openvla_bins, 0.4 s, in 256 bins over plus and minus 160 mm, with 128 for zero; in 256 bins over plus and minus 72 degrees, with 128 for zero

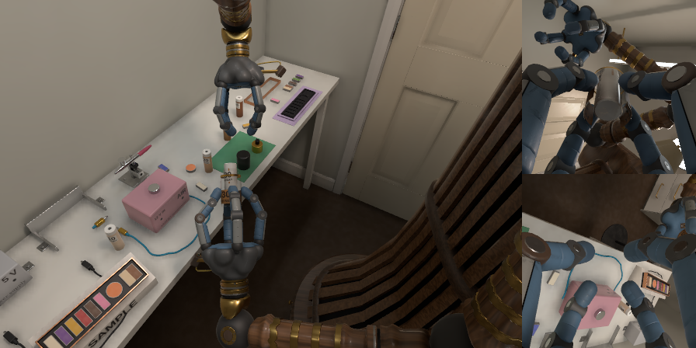R -52 -119 838, 4 98 17, -69 15 -70, 50, tips 0 -35 179, 35 0 178, 0 35 178, -34 1 178. L -67 46 703, -5 -99 15, -97 1 -24, 38, tips 0 28 178, 29 0 178, 0 -29 178, -28 0 178. Base. Camera 1548, 3 -69 -72

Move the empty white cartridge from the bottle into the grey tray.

116 146 57 104 131 128 65 128 128 128 128 128 128 128 128 128 128 128 128 128 128 128 128 128 128 30 128 128 128 128 128 128 128 128 128 128 128 128 128 128 128
